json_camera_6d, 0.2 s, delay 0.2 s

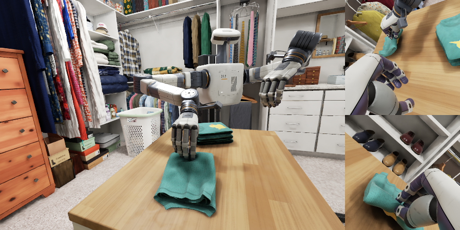R 54 117 458, -4 98 -18, -21 -18 -96, 0, tips 15 40 124, 22 54 126, 3 49 126, -13 47 122, -27 49 109. L 352 -44 548, 6 97 22, 95 -12 30, 28, tips 15 -26 124, 21 -69 126, 4 -69 125, -12 -68 121, -28 -71 109. Base. Camera 282, -5 -97 -22
{"right": {"position": [0.054, 0.117, 0.458], "rotation": [0.977, -0.003, -0.215, -0.212, -0.184, -0.960], "gripper": 0.000, "thumb": [0.015, 0.040, 0.124], "index": [0.022, 0.054, 0.126], "middle": [0.003, 0.049, 0.126], "ring": [-0.013, 0.047, 0.122], "little": [-0.027, 0.049, 0.109]}, "left": {"position": [0.352, -0.044, 0.548], "rotation": [-0.321, -0.194, 0.927, 0.946, -0.123, 0.301], "gripper": 0.028, "thumb": [0.015, -0.026, 0.124], "index": [0.021, -0.069, 0.126], "middle": [0.004, -0.069, 0.125], "ring": [-0.012, -0.068, 0.121], "little": [-0.028, -0.071, 0.109]}, "base": [0.000, 0.000, 0.000]}

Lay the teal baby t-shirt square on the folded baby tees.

{"right": {"position": [0.052, 0.082, 0.450], "rotation": [0.980, 0.000, -0.201, -0.200, -0.092, -0.976], "gripper": 0.000, "thumb": [0.021, 0.081, 0.098], "index": [0.019, 0.026, 0.112], "middle": [0.006, 0.035, 0.117], "ring": [-0.012, 0.048, 0.121], "little": [-0.027, 0.049, 0.109]}, "left": {"position": [0.352, -0.044, 0.548], "rotation": [-0.321, -0.194, 0.927, 0.946, -0.123, 0.301], "gripper": 0.028, "thumb": [0.015, -0.026, 0.124], "index": [0.021, -0.069, 0.126], "middle": [0.004, -0.069, 0.125], "ring": [-0.012, -0.069, 0.121], "little": [-0.028, -0.070, 0.109]}, "base": [0.000, 0.000, 0.000]}
